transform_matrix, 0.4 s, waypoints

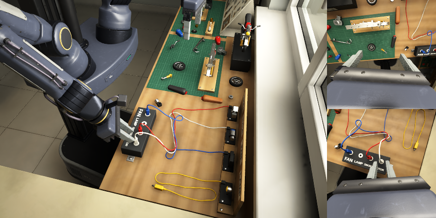R 390 -306 851, 43 31 -85, 52 -85 -5, 24. L 431 117 1007, 0 0 -100, 0 -100 0, 110. Base. Camera 686 -703 1486, -28 62 -73, 91 41 0
right matrix: 0.737 0.524 0.427 0.390 0.424 -0.851 0.311 -0.306 0.526 -0.049 -0.849 0.851; gripper: 0.024
left matrix: 1.000 0.000 -0.002 0.431 0.000 -1.000 0.001 0.117 -0.002 -0.001 -1.000 1.007; gripper: 0.110
base: 0.000 0.000 0.000

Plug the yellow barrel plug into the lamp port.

right matrix: 0.885 0.423 0.194 0.415 0.390 -0.901 0.188 -0.332 0.255 -0.091 -0.963 0.893
left matrix: 1.000 0.000 -0.001 0.430 0.000 -1.000 0.000 0.117 -0.001 0.000 -1.000 1.007
